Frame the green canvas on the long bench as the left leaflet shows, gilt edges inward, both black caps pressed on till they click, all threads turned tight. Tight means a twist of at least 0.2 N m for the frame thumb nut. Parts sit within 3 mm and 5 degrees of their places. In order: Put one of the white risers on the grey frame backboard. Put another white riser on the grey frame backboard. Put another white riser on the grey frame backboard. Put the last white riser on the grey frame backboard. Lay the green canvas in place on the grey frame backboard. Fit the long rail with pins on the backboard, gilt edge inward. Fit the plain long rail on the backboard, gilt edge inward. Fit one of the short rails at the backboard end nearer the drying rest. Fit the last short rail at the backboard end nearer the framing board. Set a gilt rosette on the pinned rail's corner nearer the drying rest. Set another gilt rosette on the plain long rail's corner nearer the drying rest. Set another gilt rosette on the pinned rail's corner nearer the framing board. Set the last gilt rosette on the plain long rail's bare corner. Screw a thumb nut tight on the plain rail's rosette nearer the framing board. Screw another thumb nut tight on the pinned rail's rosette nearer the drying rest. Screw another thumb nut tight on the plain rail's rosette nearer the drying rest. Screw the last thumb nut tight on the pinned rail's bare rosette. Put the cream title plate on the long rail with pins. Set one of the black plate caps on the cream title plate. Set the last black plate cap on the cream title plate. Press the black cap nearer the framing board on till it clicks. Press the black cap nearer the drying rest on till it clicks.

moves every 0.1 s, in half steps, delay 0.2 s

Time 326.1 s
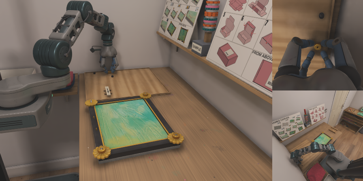C526 R457622576500600500550500587036t500472657i528500657m500528657r472500658e436527514

hold
hold
Rt500504500i495500500m500495500r505500500
hold
R500502500t500504500i495500500m500495500r505500500
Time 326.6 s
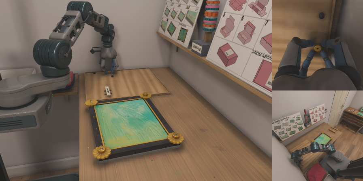C526 R457623576500600501550500587036t500473657i527500657m500527657r472500657e436527514

Rt500504500i495500500m500495500r506500499
Rt500504500i495500500m500495500r506500499
Rt500504500i499500500m500499500r506500499
Rt500499500i501500500m500501500r505500500
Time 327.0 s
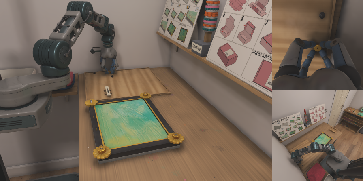C526 R457623576500600500550500587024t500479657i521500658m500521658r477500657e436527514

Rt500503498i494500497m500493497r505500498
Rt500509495i483500492m500483492r514500493
Rt500515492i476500487m500476487r522500487
R499484502t500515493i476500487m500476487r523500487
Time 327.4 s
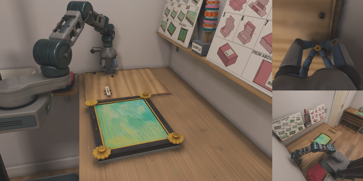C526 R457623576500600500550500587022t500479657i521500657m500521657r479500658e436527514

R500454500e501488487
R500426491500496500500r521500488
R500412475500490500500
R499424449500476500500
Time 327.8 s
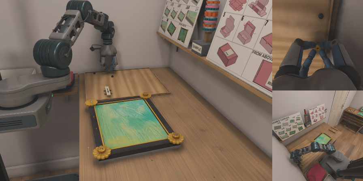C526 R457617576500600500550500587020t500481656i519500657m500519657r480500657e436526513

R495450419500460500500
R497474395500448500500
R496490385499442502500
R494498384497442501500
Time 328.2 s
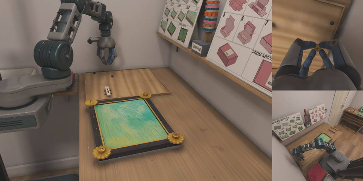C526 R456604564500600501530499595020t500481656i519500657m500519657r480500657e435515501

R494502384497442501500
R494500384498442499500
R495500382500442500500
R494500384499442502500
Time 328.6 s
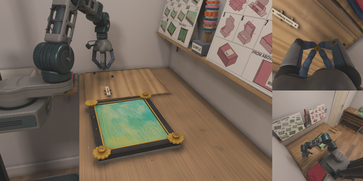C526 R454603536500600501483499599020t500481656i519500657m500519657r480500657e434504475

R496500385497442501500
R496500385497442501500
R494500384497442501500
R496500385500442500500
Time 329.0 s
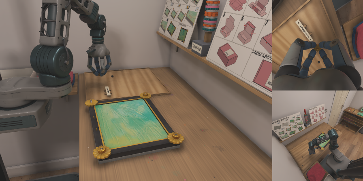C526 R453604512500600501444499583020t500481656i519500657m500519657r480500657e432498455

R496500385500442500500
R494500384498442499500
R494500384497440501500
R495502387497442501500
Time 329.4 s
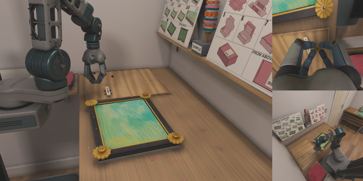C526 R452604491500600501418499557020t500481656i519500657m500519657r480500657e429496439

R495504390499444502500
R496516413500456500500
R499534453498476499500m501476487r522500488
R501536487m501476487
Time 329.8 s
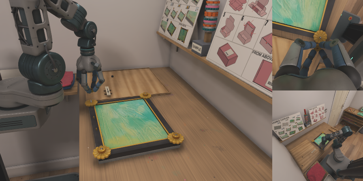C526 R450604467500600501402499520020t500481656i519500657m500519657r480500657e421495420

R500520500497498501500m501476487
R500502500500500500500m501476487
R500498500m501476487
Rm501476487
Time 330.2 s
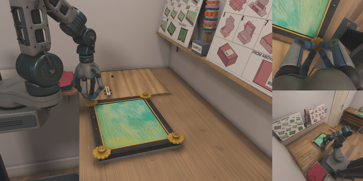C526 R450610464500600500401500513020t500481656i519500657m500519657r481500657e422495420

Rm501476487
Rm502476487
Rm502476487
Rm502476487
Rm502476487
Rm502476487
R500500500500496500500m502476487
R500502500500478500500m502476487
R500502500500458500500m502476487
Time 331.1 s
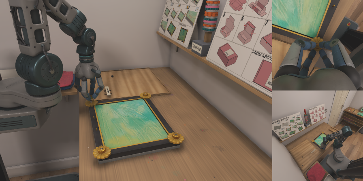C526 R450610464500600500401500512020t500481656i519500657m500519657r481500657e422495419

R501504503500440500500m502476487
R501504503500430500500m502476487e503504502
R502506501500428500500m502476487
R500506500500430500500m502476487
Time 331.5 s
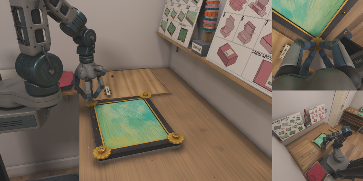C526 R450611464500600500402500480020t500481656i519500657m500519657r481500657e422495420

R499506502500438500500m502476487
R499508502500452500500m502476487
R500514500501472498500t500513494m502476487
R500518500m502476487
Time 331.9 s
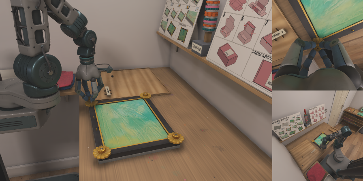C526 R450612464500600500424500434020t500481656i519500657m500519657r481500657e423496421

R500514500m502476487
Rm502476487
Rm502476487e498510499
Rm502477487
